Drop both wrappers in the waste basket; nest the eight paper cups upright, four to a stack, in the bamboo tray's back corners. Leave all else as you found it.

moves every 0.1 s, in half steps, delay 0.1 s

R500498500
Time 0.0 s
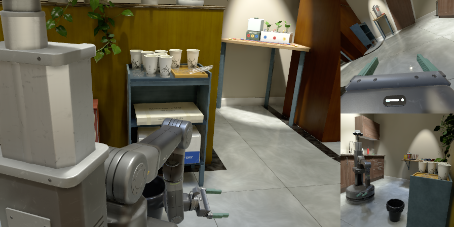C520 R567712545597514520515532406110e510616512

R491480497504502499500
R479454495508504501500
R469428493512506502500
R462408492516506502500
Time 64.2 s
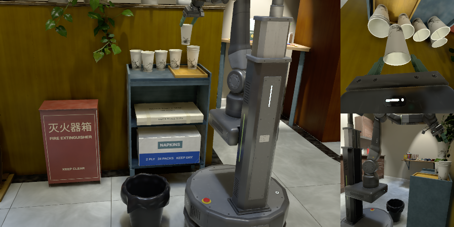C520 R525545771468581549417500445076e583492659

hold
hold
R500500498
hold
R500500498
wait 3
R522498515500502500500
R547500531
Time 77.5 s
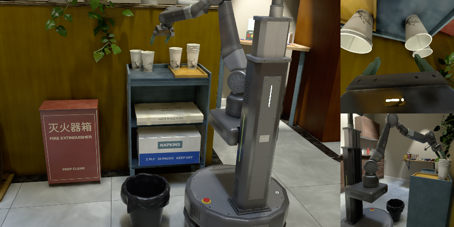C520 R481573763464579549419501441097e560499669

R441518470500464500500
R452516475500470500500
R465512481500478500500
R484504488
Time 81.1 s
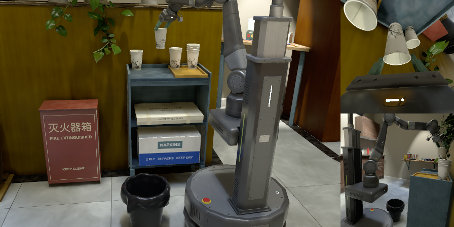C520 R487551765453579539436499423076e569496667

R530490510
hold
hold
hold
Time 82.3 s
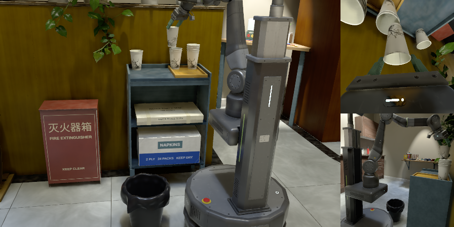C520 R505550773454579540434500425076e575495667

R513580504
R504586501
R502578500
R502560498
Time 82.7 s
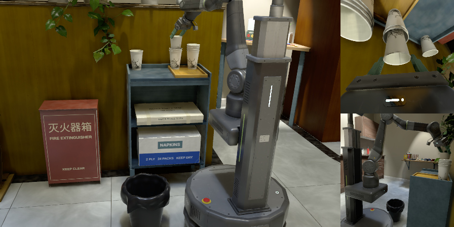C520 R509566775454579541433500426076e575495670

R502544498
R502536498
R502526498500500500521
R502512498
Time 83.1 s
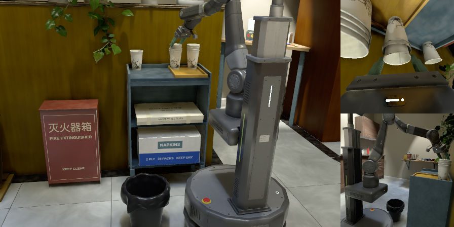C520 R509578775455579541433500426076e573496672

hold
hold
hold
hold
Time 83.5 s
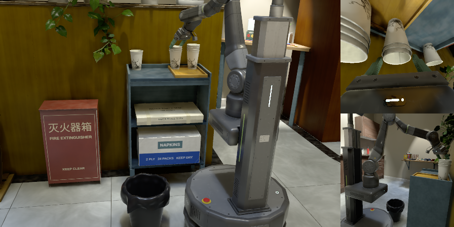C520 R509579775455579541433500426096e572497673

hold
hold
R502470500
R500444498
R491432495
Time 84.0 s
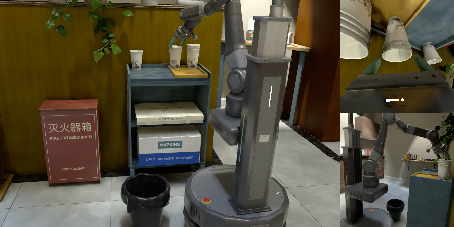C520 R509573775455579541433500426097e573496671

R477440495500502500500
R448460494502508500500
R422484490502510500500
R403496488502512502500
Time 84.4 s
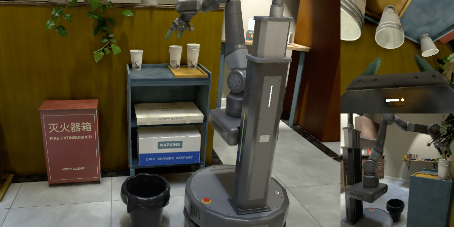C520 R499565773457579543430501429097e570496670

R399498487502512502500
R399498485502512502500
R399498487500512502500
R399498487501514504500
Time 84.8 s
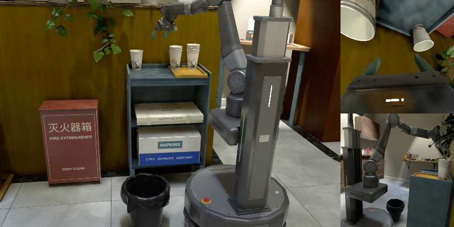C520 R479565771460578548424501435097e561500672

R399498487503512504500
R401498485502510502500
R405498486502510502500
R422498490
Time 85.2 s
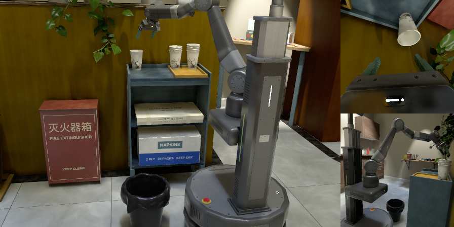C520 R457565769464578552419501442097e547507675

R444498492
R473496496
hold
hold
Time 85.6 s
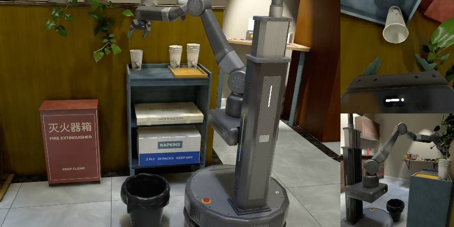C520 R447565767464577553418500443097e537513677

hold
R502520498
R502540498
R502552498
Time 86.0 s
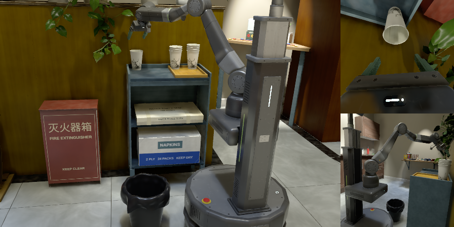C520 R447568767464577553418500443097e537513677

R504554497
R504556497500502502500
R504554499
R504548497
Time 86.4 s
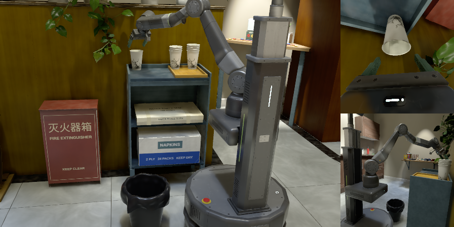C520 R447582767464577553417500444097e536514678

R504540497
R502522498
hold
R502498500
